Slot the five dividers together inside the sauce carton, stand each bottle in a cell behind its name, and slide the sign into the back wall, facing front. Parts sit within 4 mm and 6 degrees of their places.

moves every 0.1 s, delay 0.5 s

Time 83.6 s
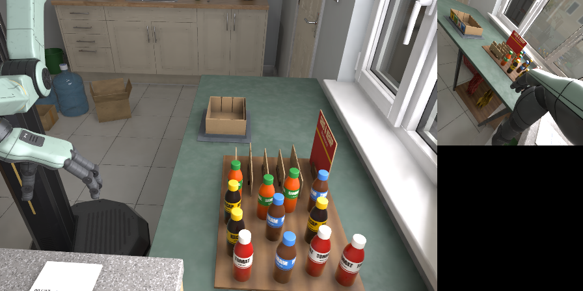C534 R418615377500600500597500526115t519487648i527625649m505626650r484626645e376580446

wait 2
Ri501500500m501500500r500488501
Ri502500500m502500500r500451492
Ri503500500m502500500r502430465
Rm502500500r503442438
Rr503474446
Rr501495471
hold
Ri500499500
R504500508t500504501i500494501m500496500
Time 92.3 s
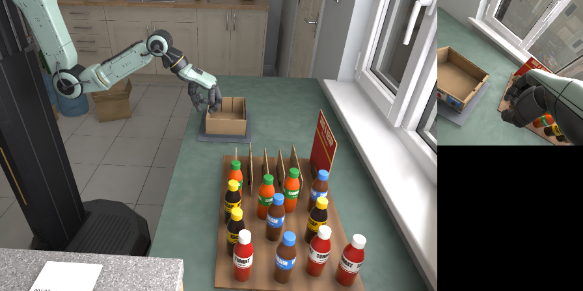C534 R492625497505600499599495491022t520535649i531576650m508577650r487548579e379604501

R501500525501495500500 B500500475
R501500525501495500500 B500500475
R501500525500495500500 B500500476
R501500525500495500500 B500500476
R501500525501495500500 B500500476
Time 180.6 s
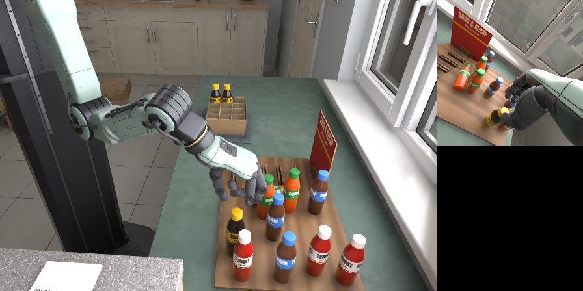C534 R514624381505600500599495489036t519528649i531583650m508584650r487548580e420601432

R501516500499500500500t500505500i500494500m500494500
R500518500i500494500
R500516500t500504500i500494500m500494500
R500510500t500504500i500494500m500494500
R500504500t500504500i500494500m500494500
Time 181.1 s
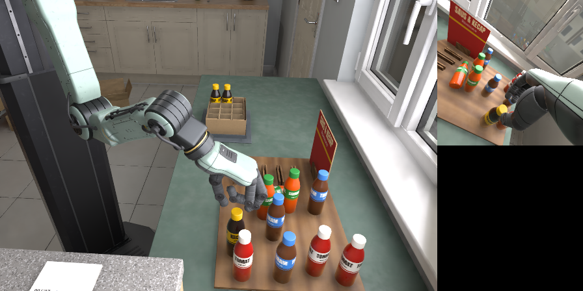C534 R514625380505600499599495488036t519529649i531583650m508584650r487548580e420601432

Rt500501500i500498499m500494499
Rt500505499i499496499m500497499
Rt502517495i498491497m500493496r500500497
Rt503527491i498487496m499489495r500500496
hold
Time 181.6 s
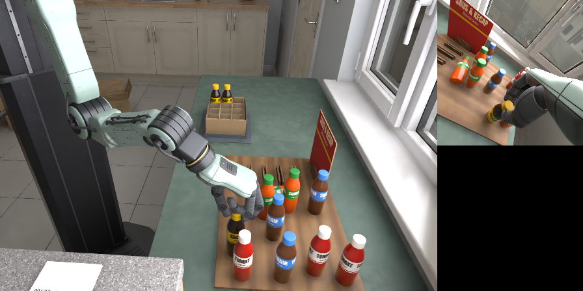C534 R514633380505600499599495488021t520534649i531575651m508575650r487548580e419602433

Rt502526491i498486495m499488495r500500497
Ri497485495r500500497
Rt503527491m500487494r500500497
Rr500501497
R500499501t503528490r500501497
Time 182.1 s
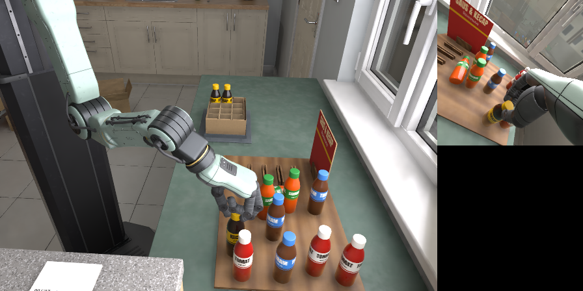C534 R514633380505600499599495488017t520536648i531573650m508572650r487549577e419602434

R500490506500499500500i498484494r500501497
R501481515t503529489r500501497
R502482532500497500500m499486494r500501497
R502488547500495500500
R503491553500494500500
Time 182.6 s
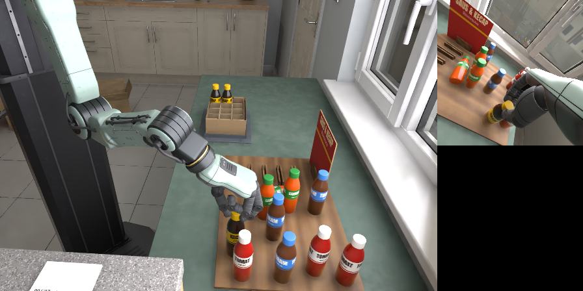C534 R514633380505600499599495488017t519536648i531573650m508572650r487549572e418602434

R503492553501494500500
R503493553501494500500
R503493553501494500500
R502493553501494500500
R503492553501494499500
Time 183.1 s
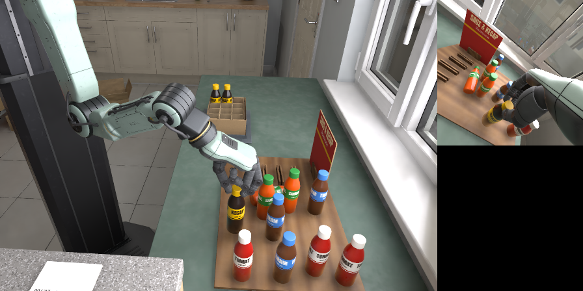C534 R515626396505600499600495494016t520537648i532572650m508572650r486551568e416603438

R503492553501494500500
R503492553501494500500
R503492553501494500500
R503493553501494500500
R503493553501494500500
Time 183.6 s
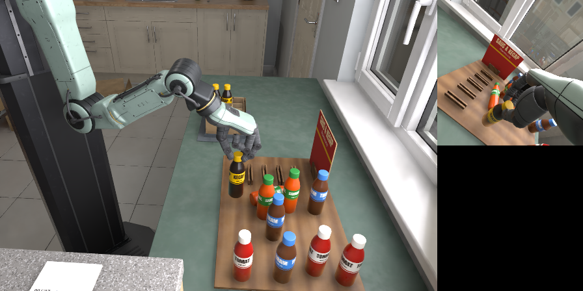C534 R517622429505600499600495506016t520537648i532572650m508572650r486551568e411604447

R503492553501494500500
R503492553501494499500
R503492553501495499500
R503492553501495500500
R503492553501494500500
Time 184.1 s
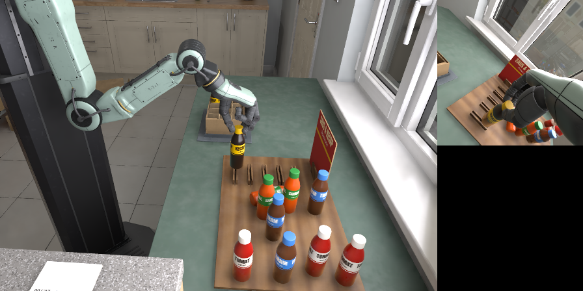C534 R519619456505600500599495516016t520537648i532572650m508572650r486551568e411604449

R503492553501494500500
R502492553501494500500
R502492552501494500500
R502492553501494500500
R503492553501494500500
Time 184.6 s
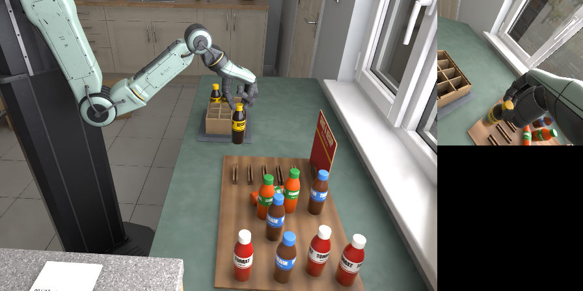C534 R521615485505600500596495526016t520537648i532572650m508572650r486551568e417603454

R503492553501494500500
R503492553501494500500
R503492552501494499500
R503492552501494499500
R503492552501495500500
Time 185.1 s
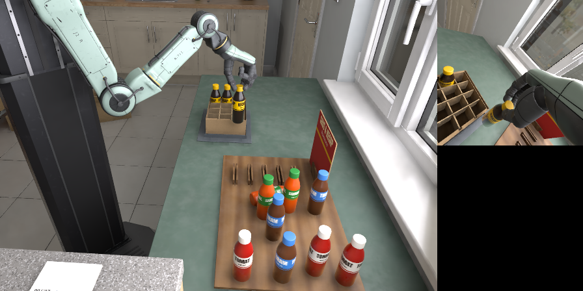C534 R522611515505600501593495537016t520537648i532572650m508572650r486551568e427600464

R503494553501495500500
R502498549501494499500
R502508534501496499500
R501516517t504529490i496483494r500501500
R500512505501499500500
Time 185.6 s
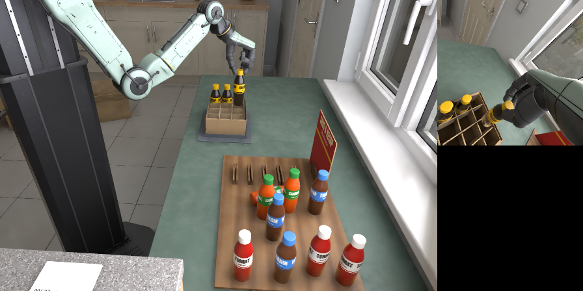C534 R524607545505600502588495547016t520537648i532572650m508572650r486551568e437594478

R500504499
R501500498
hold
hold
hold
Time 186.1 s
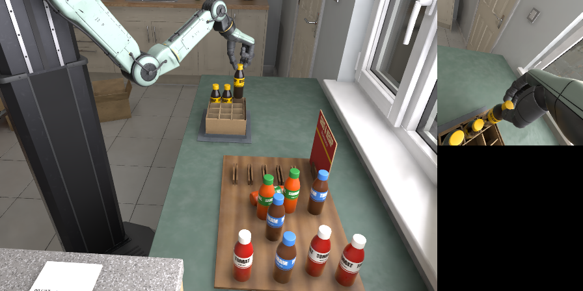C534 R525611565504600502584495553016t520537648i532572650m508572650r486551568e441588489

hold
hold
R500504499
R500510499501500500500
R499513500
R500514500
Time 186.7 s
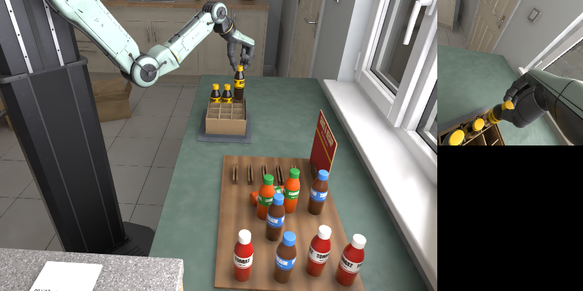C534 R525611564505600503584495553016t520537648i531572650m508572650r486552568e441588488

R500521499
R499527499
R499529500
R500527500
R500520500
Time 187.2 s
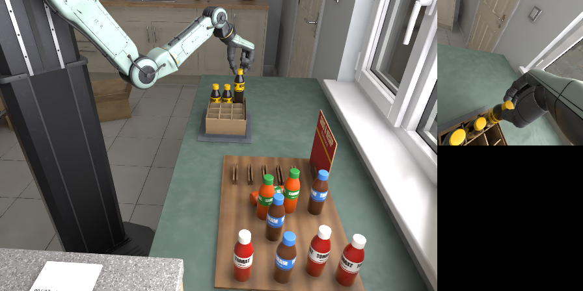C534 R525616564505600504584494553016t520537648i531572650m508572650r486552568e440589487

R499512500
R499505500
hold
R500500499
hold
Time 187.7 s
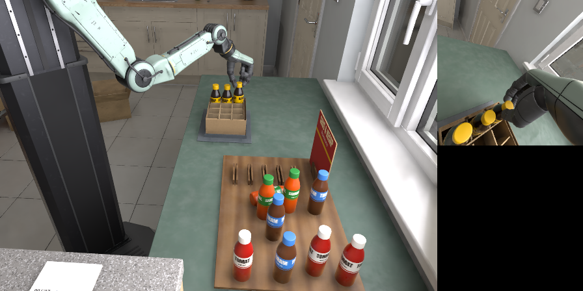C534 R525631564504600503584495553016t520537648i531572650m508572650r486552568e438591485

Rt502522493i497487496m500490496
Rt500508498i499496499m500497499
R500499500t500499500i501500500m500501500
Ri500501500
R500499500
Rt500500499i499501500m500501500
Rt500498499i500503499m500503499
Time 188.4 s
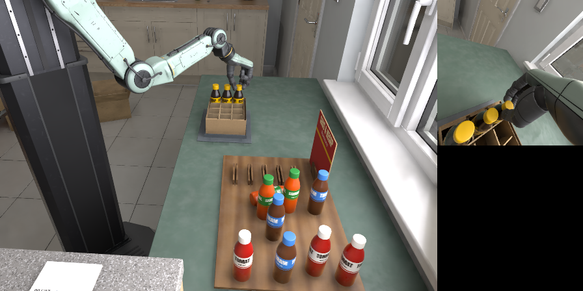C534 R525633564505600504584494553018t520535649i532573651m508573650r486552568e437591485

R500497500t500494500i500508499m500508499r500499503
R500493500t500492501i499510499m500510500r500498507
R500486500t500496501i499506500m500506501r500497508
R500480497m500502500r500498507
R501480481500502500500t500501500r500499505
R503485464500503500500t500501500
R504492453500503500500
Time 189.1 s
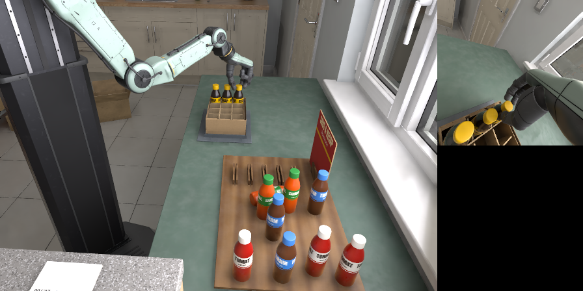C534 R525632564505600504584494553029t520531648i531580650m508579649r487551569e437591485

R504498448499504501500r500500501
R504500447499504501500
R504500448499504500500
R504501448499504500500
R504501447500504501500
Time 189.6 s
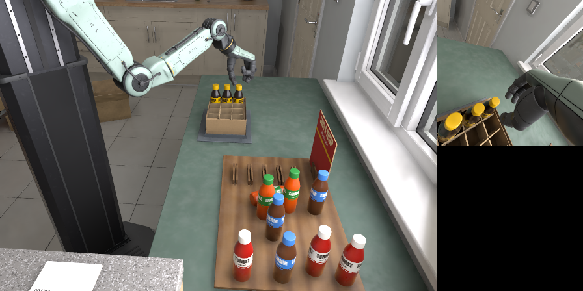C534 R526623554506600504586493551036t520528649i530584650m508583650r487548579e436593481

R505500447500504501500
R505500447499504500500
R504500448499504500500
R504500448499504501500
R504500448499504501500
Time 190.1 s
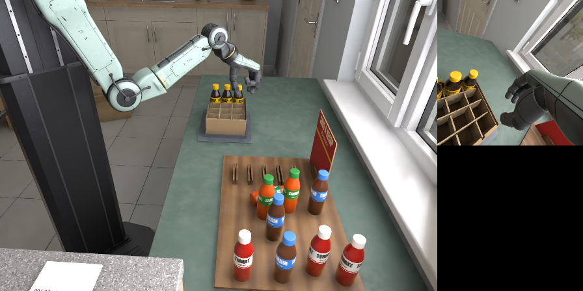C534 R528622524505600503590494544036t520529649i530584650m508583650r487548580e430598468

R505500448499504500500
R505500448499504500500
R504499448499504500500
R504499448499505500500
R505500448499505500500
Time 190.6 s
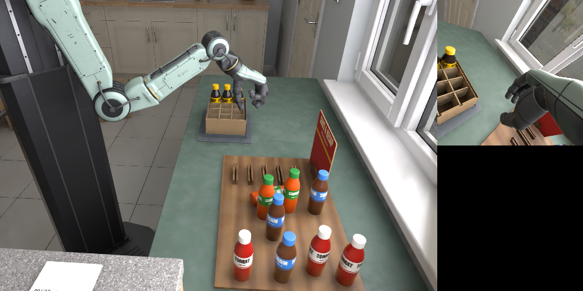C534 R530622495505600503593494537036t520529649i530584650m508583650r487548580e426601458

R505500448499504500500
R505500448499504501500
R504500449499504501500
R504499449499504500500
R504499448499504500500
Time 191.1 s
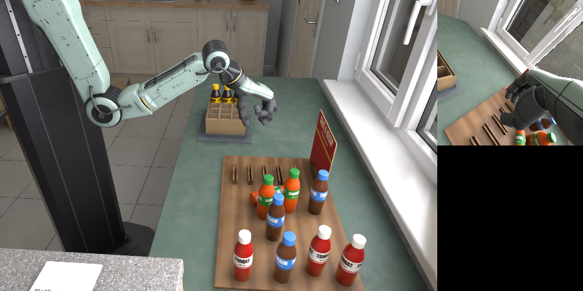C534 R532622466505600502595494530036t520529649i530584650m508583650r487548580e424602451

R504499448500504500500
R504500448500504500500
R505501451499504500500
R503507464499503500500
R502512479499502500500
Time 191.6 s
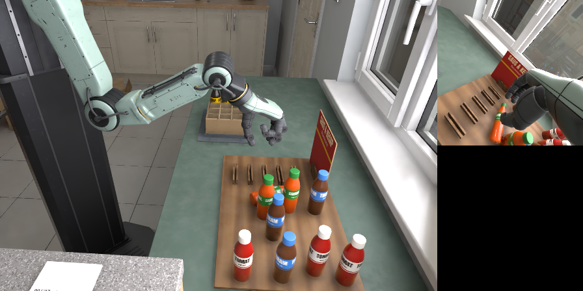C534 R535622437505600502597495523036t520529649i530584650m508583650r487548580e427601444

R500509492
hold
R500500500
hold
R500501500t500503500i500498500m501499500
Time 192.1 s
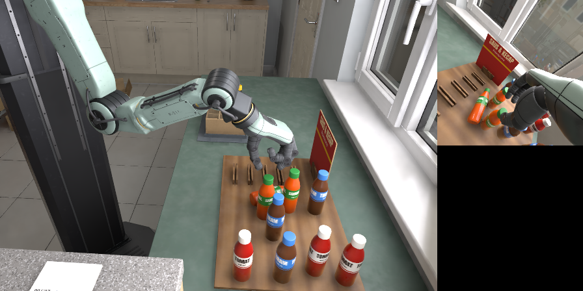C534 R536624412505600502598495517036t520529649i530584650m508583650r487548580e432598436

R500507501t500506500i500495500m501496500
R499514501500501500500
R499517500t499505500i500495500m500495500
R500517500t499505500i500495500m500495500
R500511500t500505500i500495500m500495500
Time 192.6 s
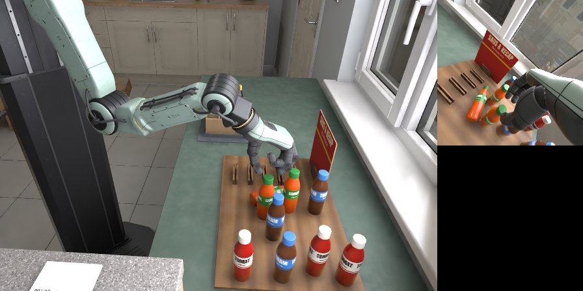C534 R536625411505600501599495516035t520529649i530583650m508583650r487548580e431599435

Rt500500499i500495500m500495500
R500501500t501507498i500497499m499498499
Rt502519494i499493497m499494497r500501497
Rt503530490i498489496m499490495r500500496
Rt503530489i498486495m499488494
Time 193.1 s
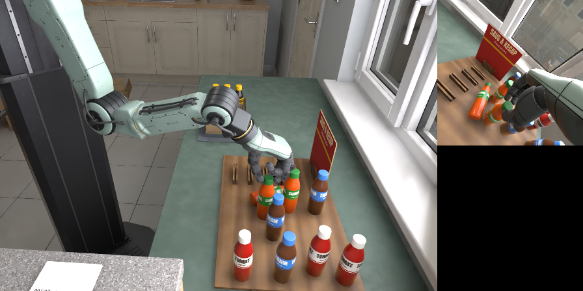C534 R536633411505600501599495515021t519536649i531576650m509577650r487548580e429599436

Ri498485495m500487494r500500497
Rr500500497
Ri497485495r500500497
Rr500501497
Rr500501497
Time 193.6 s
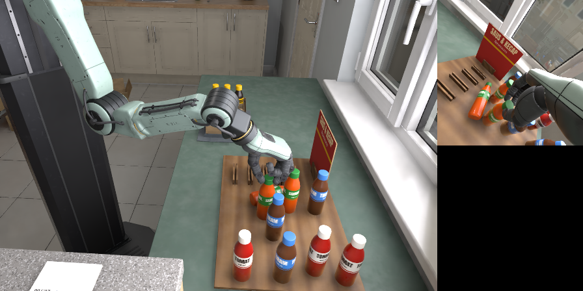C534 R536633411505600501599495515017t519539648i531575650m508575649r487548576e429599436

R500498500
R500487501r500501497
R499473503
R497462511
R494458521r500502499
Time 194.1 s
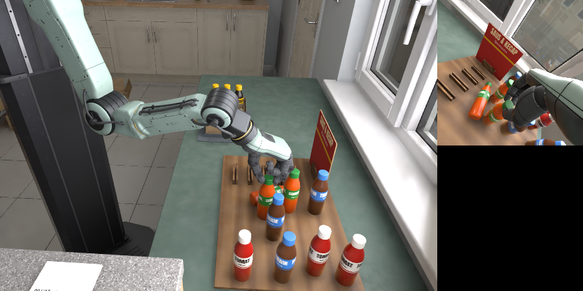C534 R536633411505600501599495515016t519539648i531575650m509575649r487549572e429599436

R491466533
R489478543500499500500
R487489549
R486495550
R486497550
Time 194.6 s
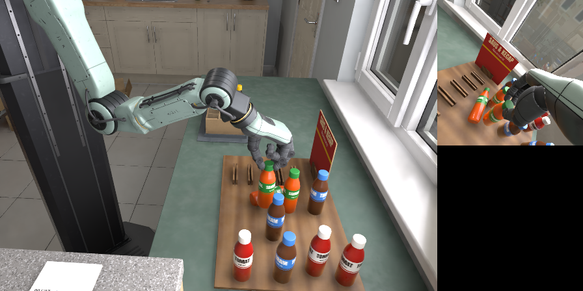C534 R535621414506600501599494515016t519539648i531575650m509575649r487550568e431599436

R486497550
R487498550
R487498550
R486497550501499500500
R486497550
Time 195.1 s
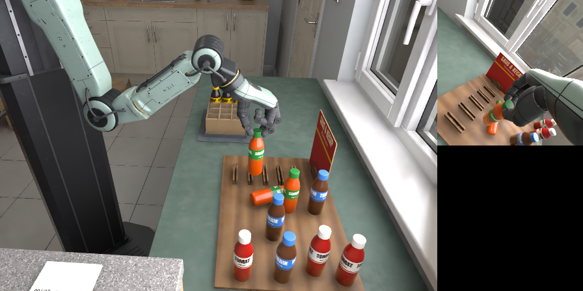C534 R529612439506600500599494516016t519539648i531575650m509575649r486552568e426601444

R486497550
R487498550
R487497550
R487497549501499501500
R487497549
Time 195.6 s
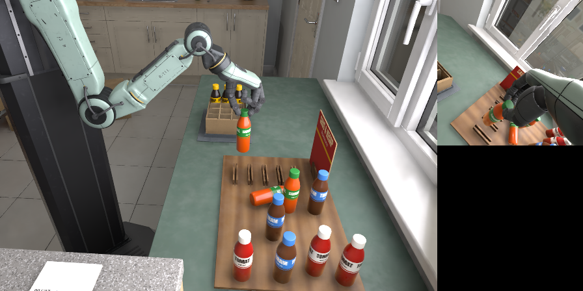C534 R522611467506600500599494516016t519539648i531575650m509575649r486552568e419603451

R486498550500499500500
R486498550
R487497550501499500500
R487497550
R486497549
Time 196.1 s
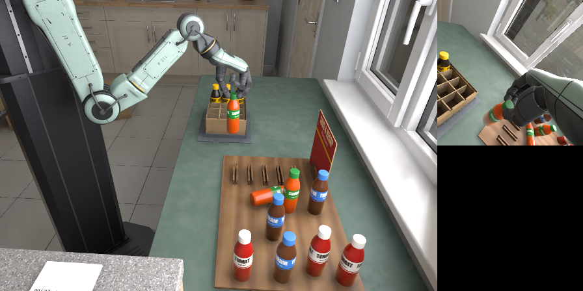C534 R515610495505600500598495517016t519539648i531575650m509575649r486552568e417603457

R486497549
R486497550
R486497550
R488498546501499500500
R491505534
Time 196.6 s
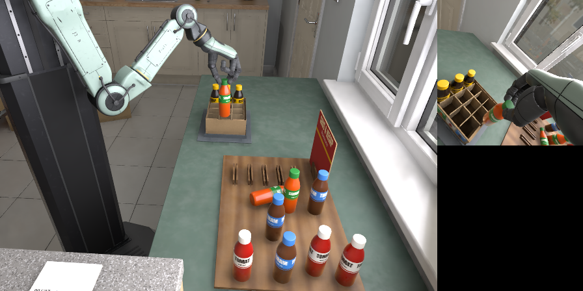C534 R507609523506600500598494518016t519539648i531575650m509575649r486552568e420601466

R494511520
R497508508
hold
hold
hold
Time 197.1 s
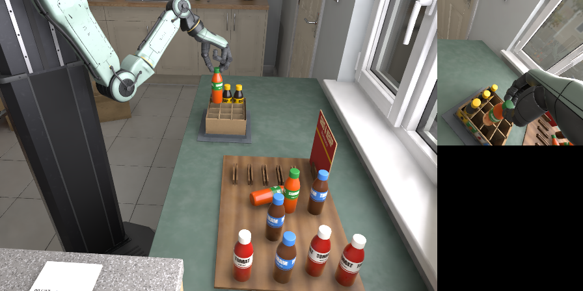C534 R501608550506600501598494518016t519539648i531575650m509575649r486552568e423597480

hold
hold
hold
hold
R499503500
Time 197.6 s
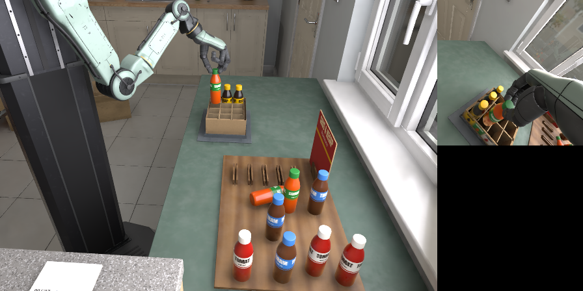C534 R499611554506600501598494518016t519539648i531575650m509575649r486552568e423597482

R499506499500499501500
R499509499
R500511499
R500514500
R499518500
R499522500
R500526500
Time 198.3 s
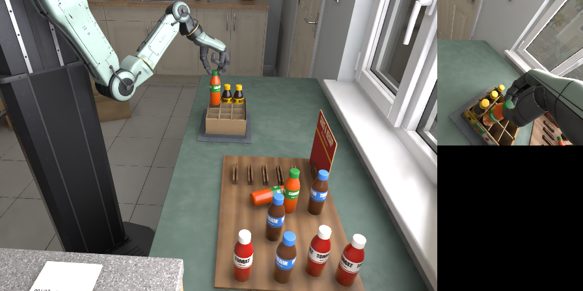C534 R499613553505600501598495519016t519539648i531575650m509575649r486552568e423597481

R500525499t504528490i497484495m499487495
R500521499
R500515500
R500510500
R499505500
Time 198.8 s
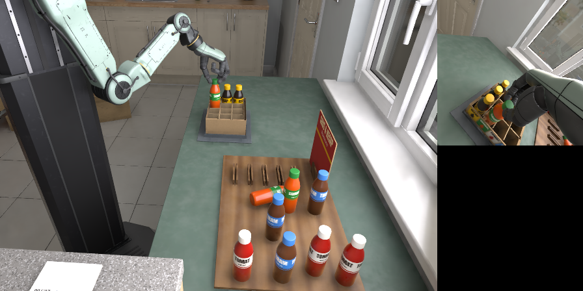C534 R499625554505600501598495519016t519539648i531575650m509575649r486552568e420599478

hold
hold
hold
Rt502515496i499492498m500493498
R500500499t501500500i500499500m500499500
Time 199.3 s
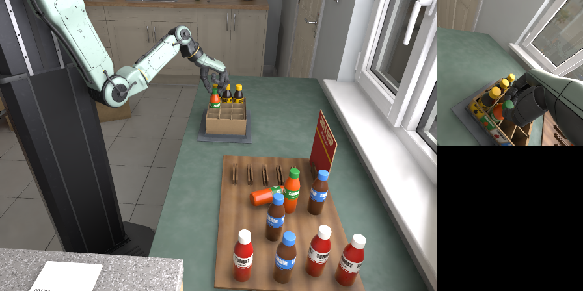C534 R499633553505600501598495519016t519539648i530575650m508575649r486552568e419600476

Rt500499500i500501500m500501500
R500500500
Rt500500499i500501500m500501500
R500499500i500501500m500501500
R500497500t500496500i499505500m500505500r500500501
R500494500t500491500i499508499m500509499r500498505
R500485500t500492501i500506500m500508500r500499506
R501478497t500496500i501502500m500503500r500499506
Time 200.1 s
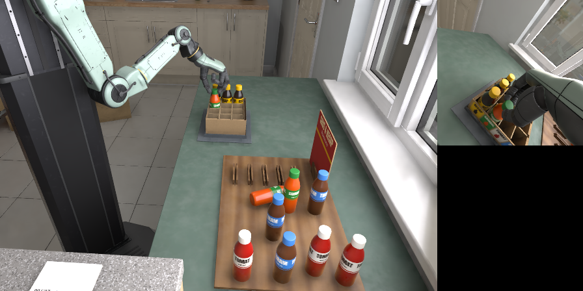C534 R499633553505600501598495519020t519537649i531576650m508576650r486552568e418600476

R508480482m500499501r500499506
R515486465t500501500r500498505
R519493454m500499500r500498504
R521497451
R521499450
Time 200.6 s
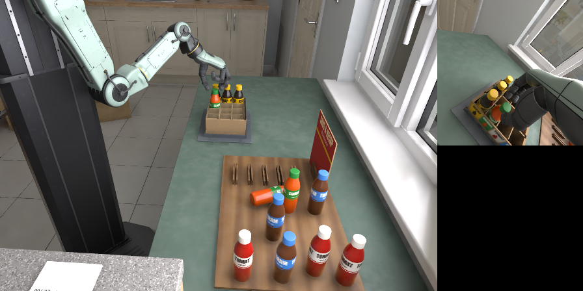C534 R499628553505600502598495519037t519528649i530584650m508585649r487551573e419600476

R521500451
R521500451499499500500
R521499451
R521500450
R521500450
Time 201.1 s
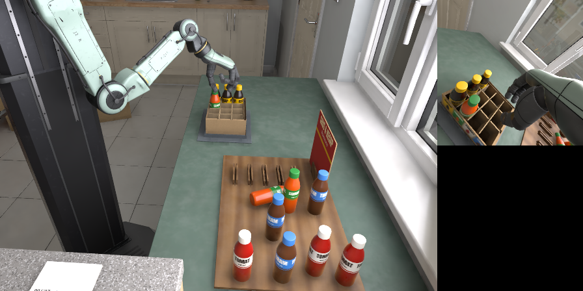C534 R508622531505600502598495519035t519529649i531583650m508583650r487548579e419601469

R521499451500500499500
R521499451
R521499451
R521499451499500500500
R521500451
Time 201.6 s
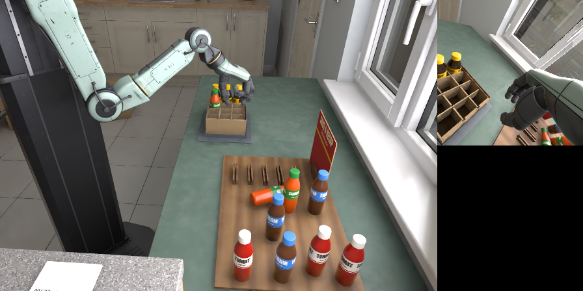C534 R520622504504600502598496521035t519529649i531583650m508583650r487548580e418603460

R521500450
R521499450499500499500
R521499450
R521499451
R521500451500500500500
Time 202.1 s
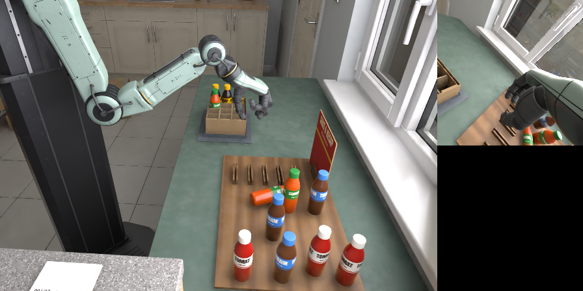C534 R531622476504600502598495521035t519529649i531583650m508583650r487548580e422602454

R521500450499499500500
R521499451
R521499451
R519500453
R514506465500500499500
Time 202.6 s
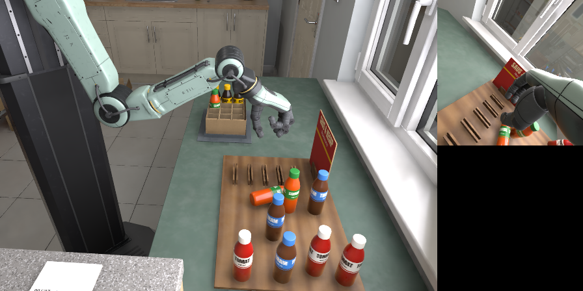C534 R543622448505600502597495522035t519529649i531583650m508583650r487548580e432600447

R509512479
R504509491
hold
hold
hold
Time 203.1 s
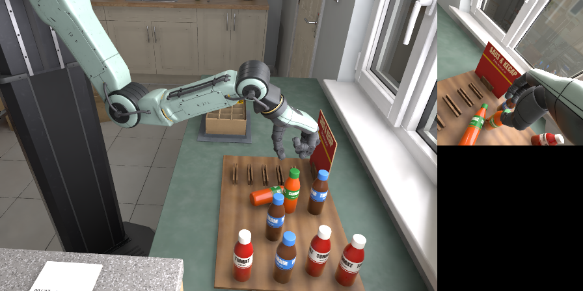C534 R554623420505600502597495523035t519529649i531583650m508583650r487548580e446592434

hold
R500508500t500504500i500496500m500497500
R499515501t500505500i500494500m500495500
R499518501t500505500i500494500
R500516500t500505500i500494500m500495500
